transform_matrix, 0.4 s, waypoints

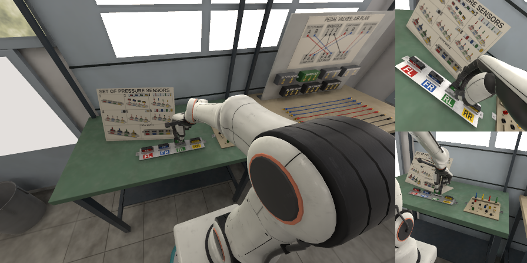R 555 70 933, -1 12 -99, 99 11 1, 14, tips 22 47 176, 34 85 178, 10 80 178, -15 61 79, -31 59 72. Base. Camera 19 132 1492, 68 -21 -70, -30 -95 0
matrix: -0.112 0.994 -0.006 0.555 0.987 0.112 0.116 0.070 0.116 0.007 -0.993 0.933; gripper: 0.014; thumb: 0.022 0.047 0.176; index: 0.034 0.085 0.178; middle: 0.010 0.080 0.178; ring: -0.015 0.061 0.079; little: -0.031 0.059 0.072
base: 0.000 0.000 0.000

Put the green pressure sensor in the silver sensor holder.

matrix: -0.111 0.994 -0.016 0.555 0.992 0.111 0.057 0.070 0.059 -0.010 -0.998 0.915; gripper: 0.000; thumb: 0.022 0.061 0.173; index: 0.032 0.079 0.176; middle: 0.009 0.072 0.174
